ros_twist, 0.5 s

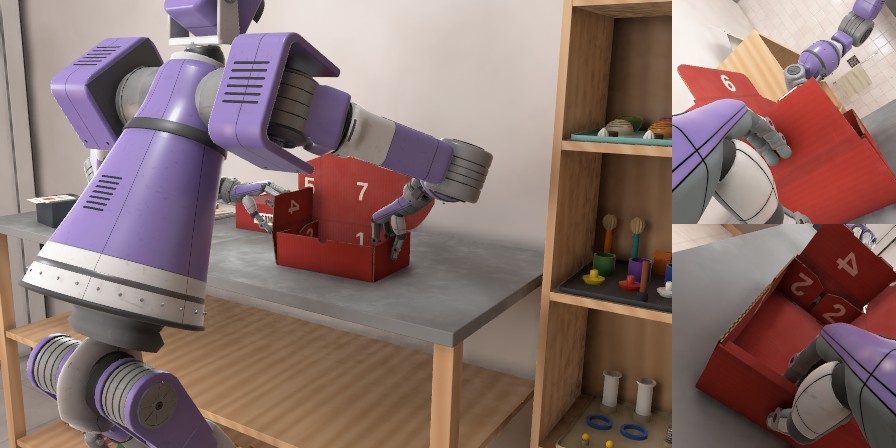R 526 -98 46, 2 0 -100, -4 100 0, 4, tips 15 35 124, 22 53 123, 5 54 121, -11 43 54. L 513 205 91, 16 -67 -72, -17 70 -69, 58, tips 15 -10 125, 23 -83 126, 6 -84 125, -10 -41 66. Base. Camera -741 -844 433, 80 56 -21, 58 -82 1

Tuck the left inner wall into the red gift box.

right_twist: {linear: {x: 0.000, y: 0.000, z: 0.000}, angular: {x: 0.00, y: 0.00, z: 0.00}}
right_gripper: {position: 0.000}
right_thumb: {thumb_x: 0.000, thumb_y: 0.000, thumb_z: 0.000}
right_index: {index_x: 0.000, index_y: 0.000, index_z: 0.000}
right_middle: {middle_x: 0.000, middle_y: 0.000, middle_z: 0.000}
right_ring: {ring_x: 0.000, ring_y: 0.000, ring_z: 0.000}
left_twist: {linear: {x: -0.001, y: -0.116, z: 0.009}, angular: {x: 0.18, y: 0.03, z: -0.27}}
left_gripper: {position: 0.059}
left_thumb: {thumb_x: 0.000, thumb_y: 0.000, thumb_z: 0.000}
left_index: {index_x: 0.000, index_y: 0.000, index_z: 0.000}
left_middle: {middle_x: 0.000, middle_y: 0.000, middle_z: 0.000}
left_ring: {ring_x: 0.000, ring_y: 0.000, ring_z: 0.000}
cmd_vel: {linear: {x: 0.000, y: 0.000}, angular: {z: 0.000}}
